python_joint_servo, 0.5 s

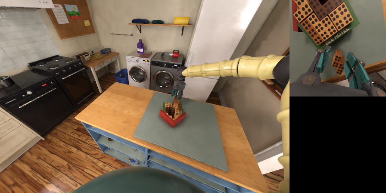R joints 114 21 48 84 120 63 -88, 850 -78 138, -1 0 -100, 70 72 -1, 51. Torso joints 700. Base. Camera 133 22 698, 74 20 -65, 26 -97 0
arm.servo_j([1.996, 0.359, 0.846, 1.462, 2.089, 1.108, -1.540])
arm.gripper.move(0.051)
torso.move(0.700)
base.move(0.000, 0.000, 0.000)

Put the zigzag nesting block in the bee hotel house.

arm.servo_j([1.981, 0.348, 0.838, 1.439, 2.089, 1.090, -1.490])
